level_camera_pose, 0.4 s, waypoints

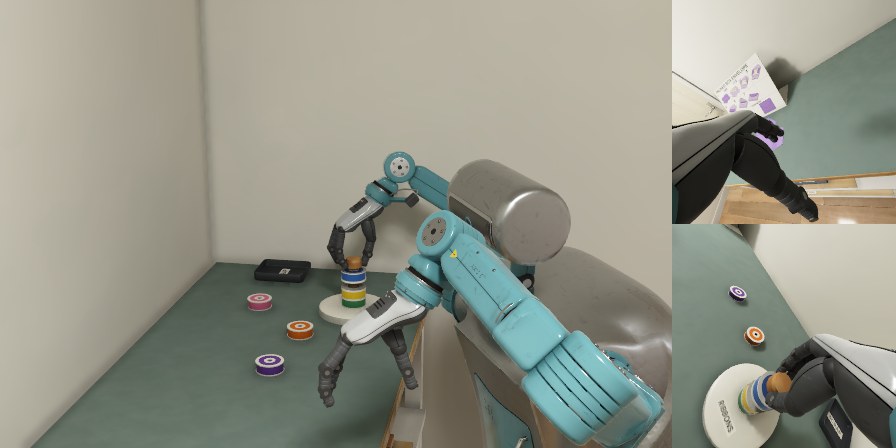R 32 655 1881, 0 100 0, -96 0 -26, 26, tips 17 26 124, 21 68 125, 4 68 125. L 39 568 1124, 0 100 0, 96 0 28, 96, tips 15 12 123, 21 -106 124, 4 -106 125. Base. Camera 773, 0 29 96, 100 1 0
R508664720500600500404500474026t500500500i500500500m500500500 L510642531500600500596500528096t500500500i500500500m500500500 B500500500

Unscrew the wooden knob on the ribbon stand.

R508664721501600500466500406012t497518495i499490497m501494498
